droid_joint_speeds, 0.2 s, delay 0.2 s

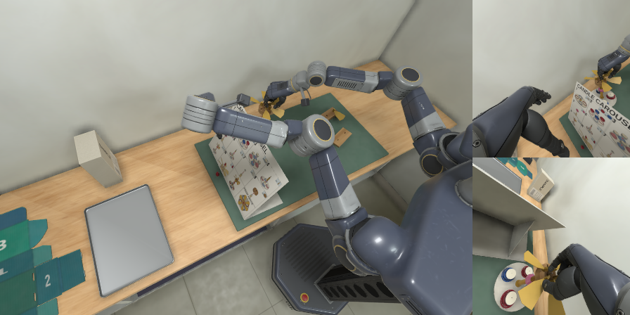R joints 22 98 -94 64 95 -48 -8, 660 -38 226, 17 -5 -98, 66 75 7, 9, tips 15 30 124, 15 65 126, 6 43 74, -10 41 65, -21 39 59. L joints -9 111 75 60 -55 -107 -57, 602 290 418, 2 -23 -97, -93 35 -10, 96, tips 15 12 123, 21 -106 124, 4 -106 125, -13 -107 122, -28 -104 102. Torso joints 566. Base. Camera 198 537 981, 39 -33 -86, -60 -80 4

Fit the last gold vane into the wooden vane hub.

[0.25, 0.05, 0.13, 0.18, 0.07, -0.09, -0.19, 0.92, 0.000, 0.000, 0.000, 0.000, -0.004, -0.005, 0.000, 0.000, 0.000, 0.000, 0.000, 0.000, 0.000, 0.000, 0.000, 0.00, 0.00, 0.00, 0.01, 0.00, 0.00, 0.00, 0.00, 0.000, 0.000, 0.000, 0.000, 0.000, 0.000, 0.000, 0.000, 0.000, 0.000, 0.000, 0.000, 0.000, 0.000, 0.000, 0.000, 0.000, 0.000, 0.00]
